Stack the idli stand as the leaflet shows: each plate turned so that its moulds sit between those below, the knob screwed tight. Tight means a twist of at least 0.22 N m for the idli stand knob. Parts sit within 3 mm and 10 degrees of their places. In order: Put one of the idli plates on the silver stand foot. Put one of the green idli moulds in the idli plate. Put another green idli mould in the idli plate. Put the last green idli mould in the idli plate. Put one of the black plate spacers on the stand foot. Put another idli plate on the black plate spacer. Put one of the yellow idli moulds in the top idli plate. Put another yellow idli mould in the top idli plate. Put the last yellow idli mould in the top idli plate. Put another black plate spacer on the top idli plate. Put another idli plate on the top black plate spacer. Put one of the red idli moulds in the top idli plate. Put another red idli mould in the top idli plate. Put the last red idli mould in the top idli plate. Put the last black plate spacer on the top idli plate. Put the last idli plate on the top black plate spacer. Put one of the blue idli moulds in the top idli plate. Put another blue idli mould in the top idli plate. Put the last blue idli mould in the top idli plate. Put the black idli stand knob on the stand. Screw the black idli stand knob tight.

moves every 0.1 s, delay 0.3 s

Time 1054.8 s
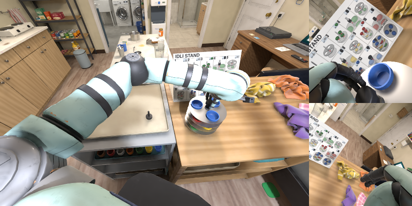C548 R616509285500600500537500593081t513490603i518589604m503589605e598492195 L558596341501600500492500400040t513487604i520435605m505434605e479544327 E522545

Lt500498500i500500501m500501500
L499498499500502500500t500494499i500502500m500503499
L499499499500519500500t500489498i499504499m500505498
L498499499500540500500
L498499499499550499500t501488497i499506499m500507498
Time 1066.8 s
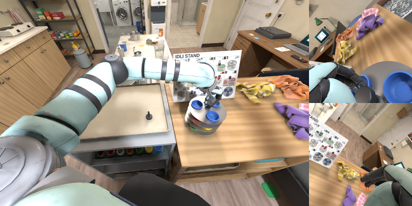C548 R616510285500600500537500593081t513490603i518589604m503589605e599492194 L558597341499600500404499471028t513480605i520439605m504439605e463547333 E522545

L500498499499553499500t499487497m501506498
L500498499499550499500t499490498i500505499m500505499
L499498498500531499500t499497499i500502499m500502499
Lt499500500i500499500m499500500
Lt500501500m500498500
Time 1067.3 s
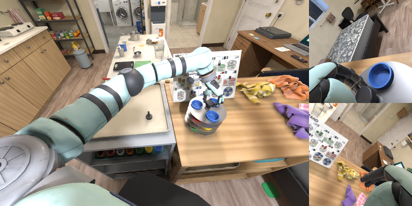C548 R616510285500600500537500593081t513490603i518589604m503589605e599492194 L558597342500600500425500566029t514481605i520439605m506440605e474556328 E522545

L498498498500499501500t500501500i500497500m500497500
Lt500501500i500497500m500497500
Lt500505500i500495500m500495500
L499499499t499506500i500497500
Lt499504500
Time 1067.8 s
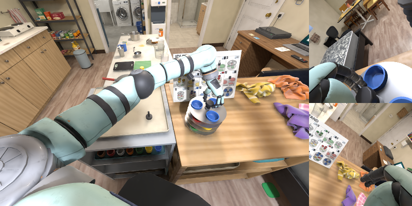C548 R615510285500600500537500593081t513490603i518589604m503589605e599492195 L558597341500600500437500578033t513484605i520438605m505438605e483554324 E522545

hold
L498498499500488500500t500499500
L498498500500466500500
L497498500500452500500e450501522
L496499499500447499500
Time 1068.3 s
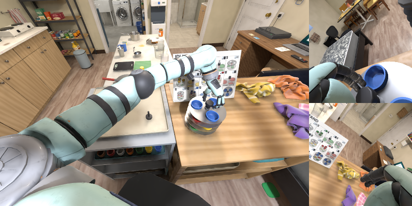C548 R615510285500600500537500593081t513490603i518589604m503589605e598492195 L558597341500600500435500576042t513489605i520434605m505433606e483554324 E522545

L497499498500446499500
L499498498500447499500
L500498498500448499500
L500498498500447499500
L499498499500446500500
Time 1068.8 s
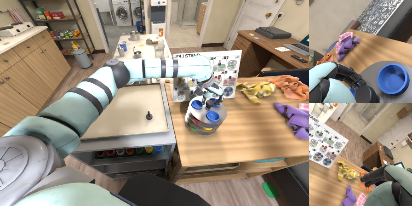C548 R616509285500600500537500593081t513490603i518589604m503589605e599492194 L558597341499600500400499493041t513487605i520434605m505433606e463551333 E522545

L499498500501447500500
L499498500501447500500
L499498500501446501500
L499497499501459501500t500495500i500505500m500505500
L498498499501481501500
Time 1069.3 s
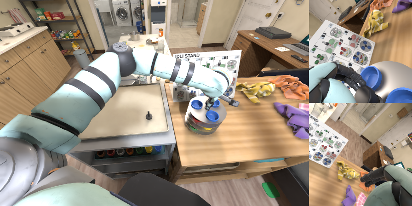C548 R616509285500600500537500593081t513490603i518589604m503589605e599492195 L558597341501600499453499412041t513487605i520434605m505433606e471538330 E522545

Lt500494500i500505500m500505500
Lt500498500i500502500
L498498499500501500500t500495499i500502500m500502499
Lt500488497i499505499m500505498
L499499499500513500500
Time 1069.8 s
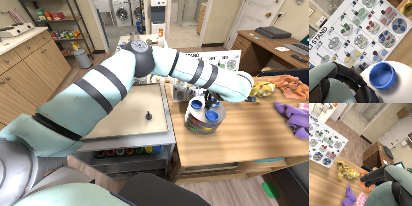C548 R615510285500600500537500593081t513490603i518589604m503589605e598492195 L557597342500600500499500400032t513483605i520438605m505438606e484533323 E522545

L499499499500534500500e474507516
L498498500500548500500t500488498i499507499m500506499
L498498500500553499500t501487497
L498499500500554499500t501486496i499509498m500508498
L499499499500554499500t501484496
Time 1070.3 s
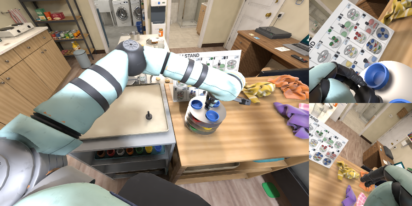C548 R615509285500600500537500593081t513490603i518589604m503589605e598492195 L558597341500600499465499406030t513481604i520439605m505439605e478535327 E522545

L499498499499554499500
L499498500499553499500
L499498500500553499500
L499498499500553499500
L499498499499553499500
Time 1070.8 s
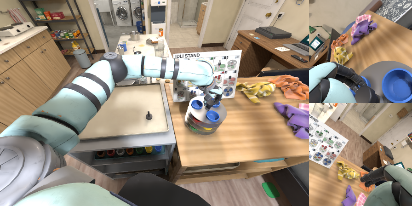C548 R616509285500600500537500593081t513490603i518589604m503589605e599492194 L558597341499600500402499481029t513481604i520439605m505440605e462545333 E522545

L499498499499554500500
L499498498499541500500t499492498i500505499m500504499
L499498498499519500500t499500500i500501500m500501500
L499498498500492500500t500501500i500499500m500499500
L498498499500466501500t499501500i500498500m500498500
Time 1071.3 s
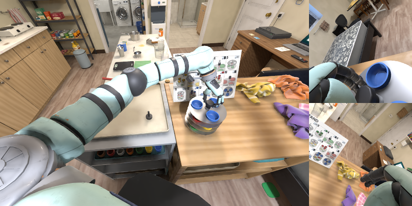C548 R616509285500600500537500593081t513490603i518589604m503589605e598492195 L558597342500600500431500572029t514481604i520439605m505440605e477555327 E522545

L497499499500451501500t500501500i500497500m500497500e453496522
L497499498500447500500t500502500i500497500m500497500
L498498498500446499500t500504500i500496500m500496500
L499498498499446499500i500496500m500496500
L500499498499447499500t499503500i500498500m501498500
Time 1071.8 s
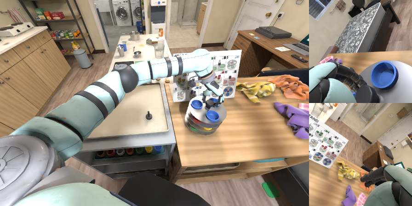C548 R615509285500600500537500593081t513490603i518589604m503589605e599492194 L558597342499600501406498534034t514484604i520437605m505437605e469554330 E522545

L500498498500447499500
L499498499500447500500i500501500
L499498500500447500500
L499498500501446501500
L499498500501446501500
